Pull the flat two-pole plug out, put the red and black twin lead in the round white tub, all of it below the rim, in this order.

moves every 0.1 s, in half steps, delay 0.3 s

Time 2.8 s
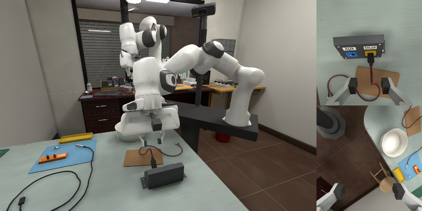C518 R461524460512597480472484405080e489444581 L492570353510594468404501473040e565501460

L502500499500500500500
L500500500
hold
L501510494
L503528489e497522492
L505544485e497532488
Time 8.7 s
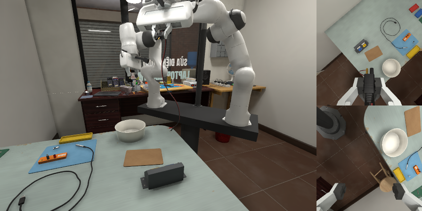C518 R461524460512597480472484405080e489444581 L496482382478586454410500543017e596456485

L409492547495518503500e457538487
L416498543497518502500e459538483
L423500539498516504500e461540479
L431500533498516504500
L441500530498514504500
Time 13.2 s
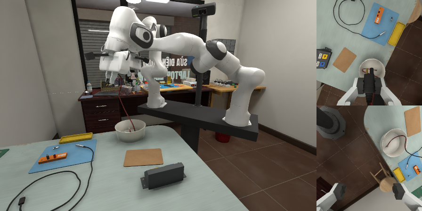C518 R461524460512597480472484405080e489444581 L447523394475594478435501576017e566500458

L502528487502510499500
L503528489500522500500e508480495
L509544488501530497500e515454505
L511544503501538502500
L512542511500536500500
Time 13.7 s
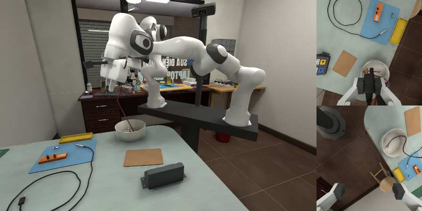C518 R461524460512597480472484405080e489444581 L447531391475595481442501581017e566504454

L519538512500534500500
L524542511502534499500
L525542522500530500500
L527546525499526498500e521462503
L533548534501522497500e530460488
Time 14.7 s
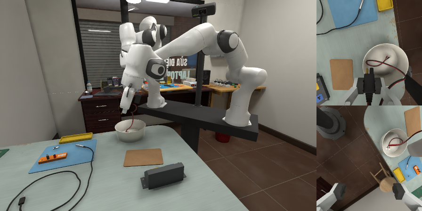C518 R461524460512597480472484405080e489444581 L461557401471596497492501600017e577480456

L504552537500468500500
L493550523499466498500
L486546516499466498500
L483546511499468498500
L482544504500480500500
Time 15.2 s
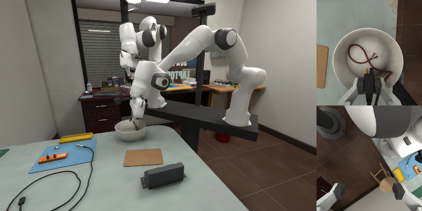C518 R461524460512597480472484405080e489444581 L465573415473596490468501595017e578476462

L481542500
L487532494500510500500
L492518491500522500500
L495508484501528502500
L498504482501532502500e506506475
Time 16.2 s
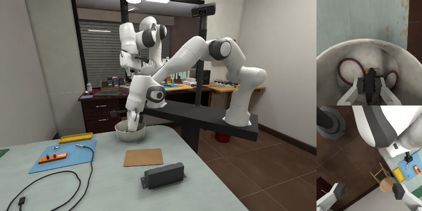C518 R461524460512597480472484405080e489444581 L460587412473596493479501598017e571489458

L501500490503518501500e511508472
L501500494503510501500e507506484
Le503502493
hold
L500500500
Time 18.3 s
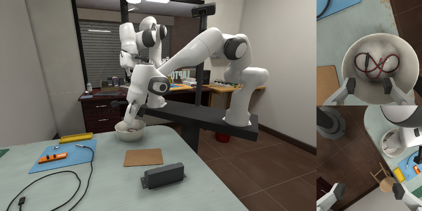C518 R461524460512597480472484405080e489444581 L463572407472596500504501600046e581484444

L503446498
L500464500
L500486500
hold
hold
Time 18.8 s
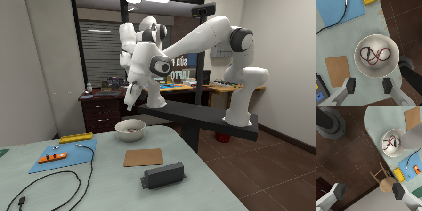C518 R461524460512597480472484405080e489444581 L465552406472596500504501600046e588475445

L500500500
hold
hold
hold
hold
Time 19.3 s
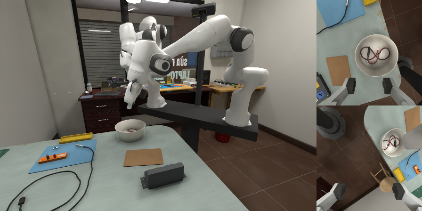C518 R461524460512597480472484405080e489444581 L465552406472596500504501600046e588474446

hold
hold
hold
hold
hold
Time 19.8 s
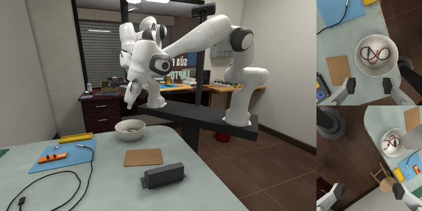C518 R461524460512597480472484405080e489444581 L465552406472596500504501600046e588474446

done
